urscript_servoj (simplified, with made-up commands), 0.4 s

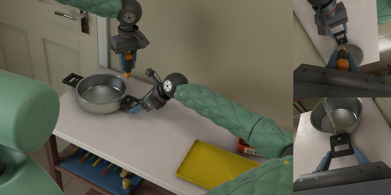R joints 87 31 -95 102 -74 44 -31, 754 108 46, -2 69 -73, 100 3 0, 66. L joints -49 146 49 106 120 -69 112, 753 156 209, 0 0 -100, -85 53 0, 28. Torso joints 545. Base. Camera -202 -455 972, 68 38 -62, 51 -86 4
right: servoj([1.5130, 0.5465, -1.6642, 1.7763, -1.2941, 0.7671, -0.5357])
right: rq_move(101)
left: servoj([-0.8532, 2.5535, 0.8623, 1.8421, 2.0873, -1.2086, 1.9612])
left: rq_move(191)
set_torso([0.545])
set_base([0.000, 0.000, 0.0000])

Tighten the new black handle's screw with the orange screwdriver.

right: rq_move(124)
left: servoj([-0.8458, 2.5549, 0.8554, 1.8470, 2.0911, -1.2009, 2.3143])
left: rq_move(255)
set_base([0.000, 0.000, -0.0001])
